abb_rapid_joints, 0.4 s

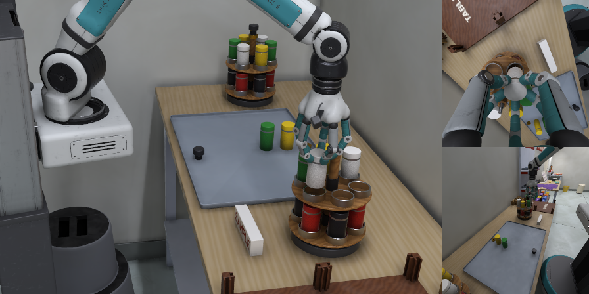R joints 33 26 96 0 58 -120, 525 -305 249, 0 0 -100, 6 100 0, 35, tips 0 -25 146, 24 -7 146, 15 21 146, -15 21 146, -25 -8 146. Torso joints 719. Base. Camera -131 -1327 873, 34 82 -46, 93 -37 3
MoveAbsJ [33.5,26.4,96.0,0.2,57.5,-119.9], vmax, fine, tool0;
g_MoveTo 35.1;
Set_thumb [0.0,-25.2,146.0];
Set_index [23.8,-7.4,146.1];
Set_middle [14.7,20.8,145.9];
Set_ring [-15.4,21.0,146.0];
Set_little [-24.6,-7.8,145.8];
Set_torso [719.2];
Set_base [0.0,0.0,0.0];

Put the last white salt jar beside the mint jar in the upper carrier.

MoveAbsJ [33.6,27.3,96.3,0.2,56.3,-120.0], vmax, fine, tool0;
g_MoveTo 20.4;
Set_thumb [0.0,-12.1,139.6];
Set_index [3.7,-0.9,135.7];
Set_middle [3.5,5.2,136.5];
Set_ring [-3.6,4.8,136.1];
Set_little [-6.3,-1.9,136.3];
Set_base [-0.1,0.1,0.0];
